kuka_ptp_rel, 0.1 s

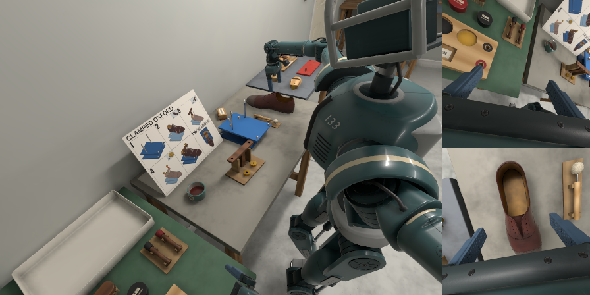R joints 54 89 -64 57 -87 90 167, 283 -701 985, -16 6 -99, 32 95 0, 110. L joints 54 121 -74 122 -35 38 -38, 332 412 1077, 56 -48 -68, -29 -88 38, 110. Torso joints 468. Base. Camera 242 548 1634, 23 -71 -66, -97 -23 -9

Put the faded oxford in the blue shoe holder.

R: PTP_REL {A1 -0.43, A2 -0.22, A3 -0.33, A4 -0.24, A5 0.32, A6 -0.68, A7 -0.09}
